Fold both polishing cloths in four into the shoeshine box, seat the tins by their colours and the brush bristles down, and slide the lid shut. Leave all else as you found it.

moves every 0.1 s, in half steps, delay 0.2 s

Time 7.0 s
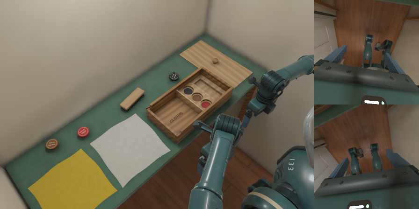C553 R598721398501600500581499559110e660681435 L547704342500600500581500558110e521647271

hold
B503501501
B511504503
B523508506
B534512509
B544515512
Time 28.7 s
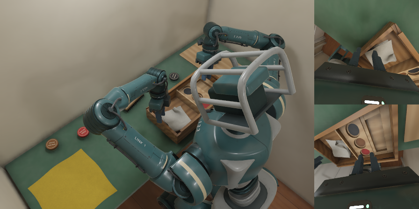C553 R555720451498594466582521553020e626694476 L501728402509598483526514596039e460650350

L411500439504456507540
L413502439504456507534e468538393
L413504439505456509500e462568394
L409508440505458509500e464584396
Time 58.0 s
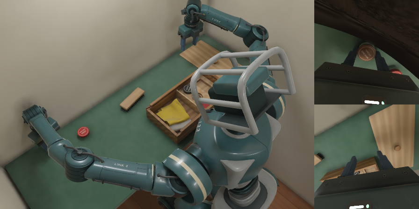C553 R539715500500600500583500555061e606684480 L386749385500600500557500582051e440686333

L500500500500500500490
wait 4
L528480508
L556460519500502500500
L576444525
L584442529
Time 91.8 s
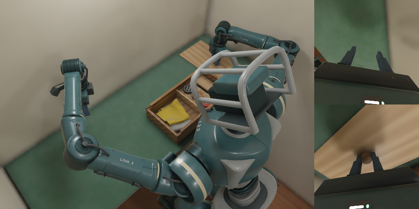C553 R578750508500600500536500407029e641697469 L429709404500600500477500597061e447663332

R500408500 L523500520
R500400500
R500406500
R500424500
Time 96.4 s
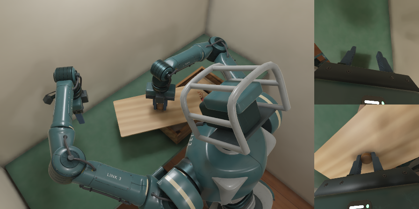C553 R501720409498600498600502493029e559682458 L426709395500600500478500598061e440662322

R428500415501466502500
R427500416501466504500
R427502418501464504500
R430510419501462504500
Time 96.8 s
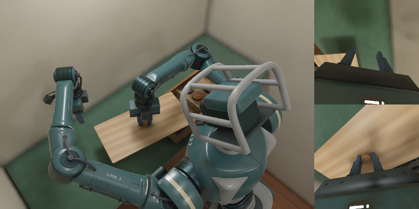C553 R485720390498600497598503519029e540680445 L426709395500600500478500598061e440662322

R446528439501474502500
R466542462
R485534486499498502500
R495518497
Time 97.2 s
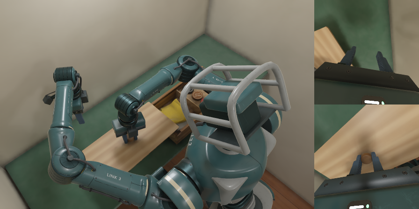C553 R473724375497600497592504540029e527681429 L426709395500600500478500598061e440662322

hold
hold
R500500500
hold
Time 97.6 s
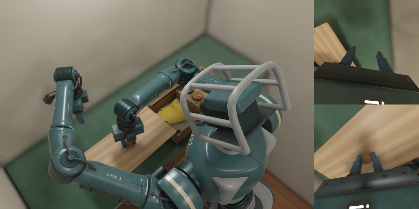C553 R471728374496600497592505540029e525683428 L426709395500600500478500598061e440662322

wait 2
R500498500499502498508
R499500498499506498500
R499502496498506499500
R499502498498504501500
R500502500
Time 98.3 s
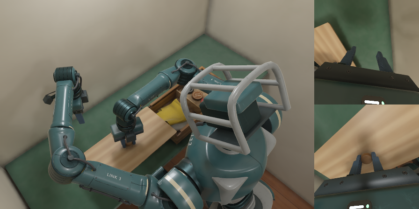C553 R471728374497600496592504538029e525684427 L426709395500600500478500598061e440662322

R500506500
R500510500
R500510500
R501508502
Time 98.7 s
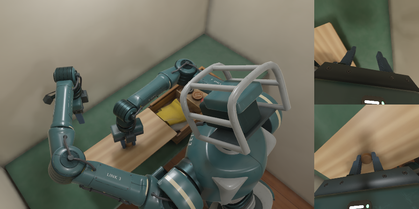C553 R471729374497600496593505536029e525684428 L426709395500600500478500598061e440662322

R503508503
R506508505
R508506506
R508504506
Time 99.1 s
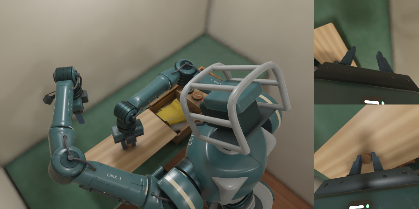C553 R471732374497600496593505536030e525685428 L426709395500600500478500598061e440662322

R507502508
R507500508
R509500508
R511498507
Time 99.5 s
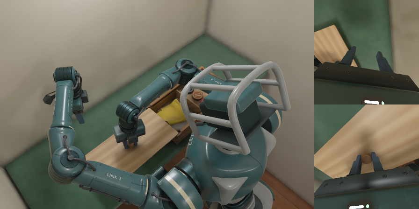C553 R473733375497600496593505536029e526686430 L426709395500600500478500598061e440662322

R509498508
R509498508
R509498508
R509498508
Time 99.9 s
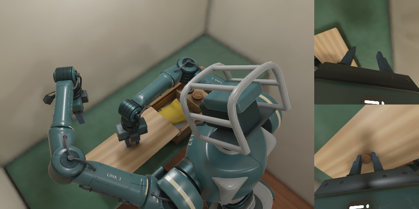C553 R475733377497600496593505536029e528686432 L426709395500600500478500598061e440662322

R508498506
hold
hold
hold
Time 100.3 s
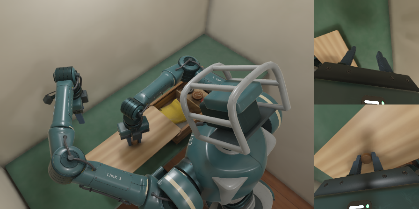C553 R476733379497600496593505536029e529686434 L426709395500600500478500598061e440662322

R517500514
R532502530
R544502541
R546502541
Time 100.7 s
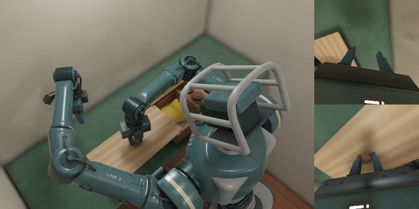C553 R479733380496600496593505537029e530686436 L426709395500600500478500598061e440662322

R549502544
R557502552501500498510
R567502561501500498504
R572502566499500498500
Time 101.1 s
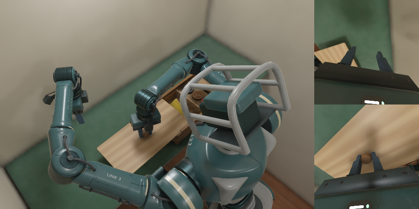C553 R488733389496600496593506536030e538687445 L426709395500600500478500598061e440662322

R574500565
R577500567
R577500569
R576500571
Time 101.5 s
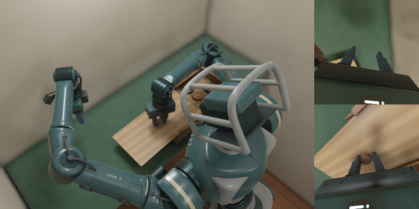C553 R503734403496600496593505536034e554689457 L426709395500600500478500598061e439662322

R575500567
R575498569
R575498567
R572500566
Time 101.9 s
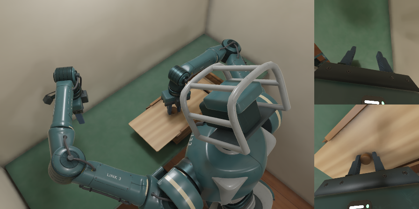C553 R519734418496600496593505536034e576691465 L426709395500600500478500598061e439662322

R557500552
R541500538
R527500527e544496495
R523500522500500500500
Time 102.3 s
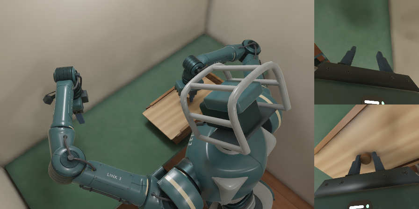C553 R533733430497600496593505536034e598694467 L426709395500600500478500598061e440662322

R517498516
R511500509
hold
hold
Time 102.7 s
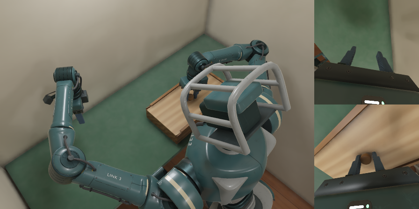C553 R537733435497600496593505536034e606694466 L426709395500600500478500598061e440662322

hold
R501500502
R506500505
R509500508
R500500500
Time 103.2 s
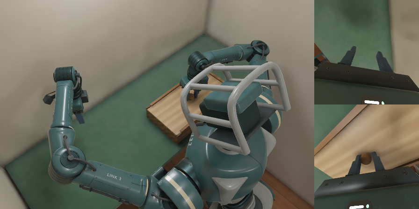C553 R538733435497600496593505536034e606694466 L426709395500600500478500598061e440662322

hold
hold
hold
hold
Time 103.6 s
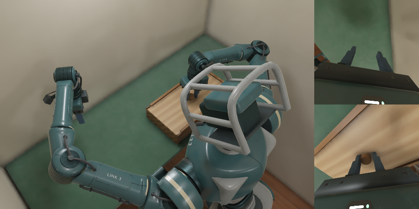C553 R538733435497600496593505536034e607694466 L426709395500600500478500598061e440662322

hold
R499482498500500500522
R501462498500500500540
R510432497500500500540
R522412497500500500534
R541404498
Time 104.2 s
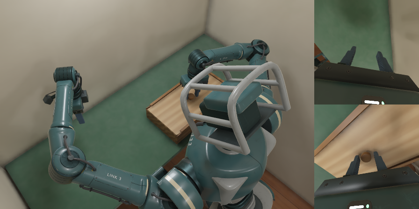C553 R538730435497600496593505536046e606692466 L426709395500600500478500598061e440662322

R555408496e535460485
R560414497e544456480
R553426496e538462480
R535454498
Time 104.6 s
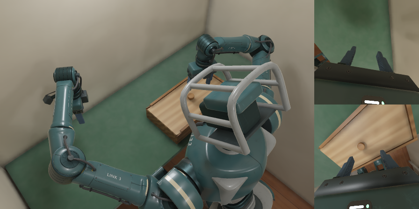C553 R546711434496600496593505536080e610685464 L426709395500600500478500598061e440662322

R516480499
R504494501
R500498500
hold
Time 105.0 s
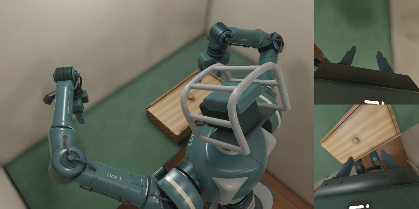C553 R553700434496600496593505536080e616680461 L426709395500600500478500598061e440662322

hold
hold
hold
hold
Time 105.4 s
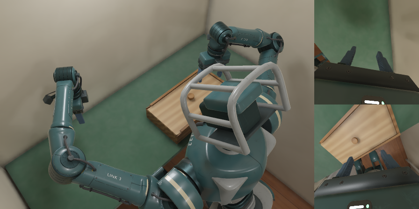C553 R553700434496600496593505536080e616680461 L426709395500600500478500598061e440662322

hold
hold
hold
hold
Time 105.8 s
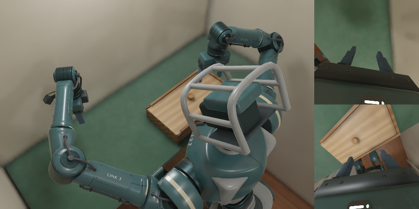C553 R553700434497600496593505536080e616680461 L426709395500600500478500598061e440662322

done
